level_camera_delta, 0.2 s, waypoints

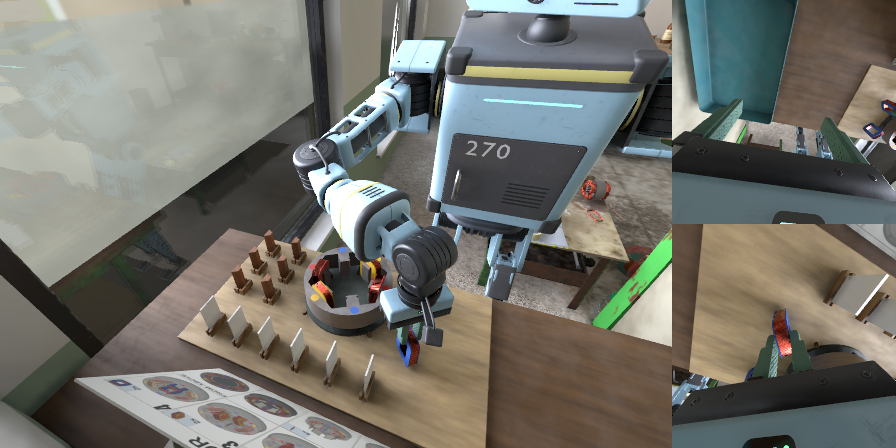R 113 531 322, 0 100 0, -97 0 -26, 19. L 556 246 102, 0 100 0, -92 0 39, 110. Base. Camera 1474, -3 63 78, 100 5 0

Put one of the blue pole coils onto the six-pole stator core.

R500491500500500500491 B500500500
